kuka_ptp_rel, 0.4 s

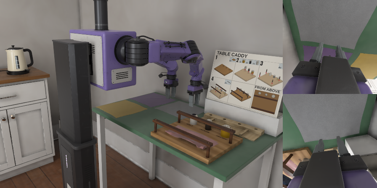R joints 90 9 51 50 -42 -72 -36, 624 -123 69, 0 0 -100, 100 1 0, 45. L joints 85 5 62 45 -50 -78 -30, 621 78 69, 0 0 -100, -100 -1 0, 44. Torso joints 828. Base. Camera -544 -1011 567, 61 74 -29, 77 -64 1

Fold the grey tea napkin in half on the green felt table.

R: PTP_REL {A1 -0.57, A2 0.03, A3 0.84, A4 -0.55, A5 -0.63, A6 -0.46, A7 0.08}
L: PTP_REL {A1 -0.91, A2 0.01, A3 1.65, A4 -0.74, A5 -1.31, A6 -0.78, A7 0.10}
SET_torso({t1 -12.5})
